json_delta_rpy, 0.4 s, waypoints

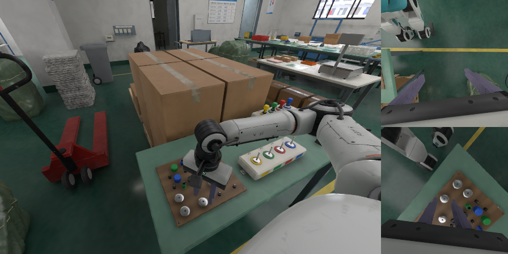R 332 -238 52, 0 0 -100, 92 40 0, 44. L 417 342 281, 0 0 -100, 0 100 0, 128. Base. Camera 141 -50 528, 66 -46 -59, -58 -82 0

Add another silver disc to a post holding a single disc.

{"right": {"position": {"x": 0.0, "y": -1.1, "z": -32.4}}, "left": {"position": {"x": -0.2, "y": 0.3, "z": -0.3}}}
